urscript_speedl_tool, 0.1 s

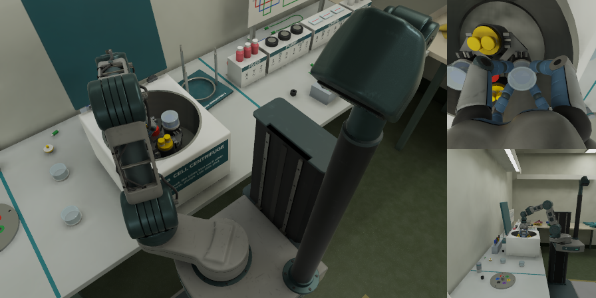R -289 837 755, 0 100 0, -99 0 11, 50, tips 0 -34 156, 35 0 157, 0 35 157, -34 0 157. Base. Camera 1053, -1 77 64, 100 1 0

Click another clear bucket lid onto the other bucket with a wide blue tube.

speedl(in_tool([-0.002, -0.001, 0.025, 0.00, 0.00, 0.00]), a=5)
rq_move(199)
set_thumb([0.000, 0.000, 0.000])
set_index([0.000, 0.000, 0.000])
set_middle([0.000, 0.000, 0.000])
set_ring([0.000, 0.000, 0.000])
set_base([0.000, 0.000, 0.00])
